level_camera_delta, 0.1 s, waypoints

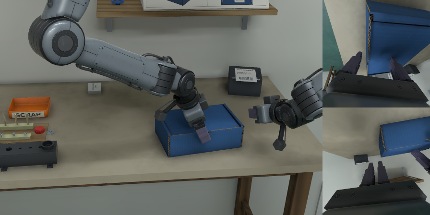R 290 628 1161, -29 47 83, -94 0 -33, 14. L 128 668 1141, 35 87 34, -24 -27 93, 80. Base. Camera 746, 1 47 88, 100 -2 0

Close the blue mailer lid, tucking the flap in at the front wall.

R500501500500500500500 L500506499498499500499 B500500500
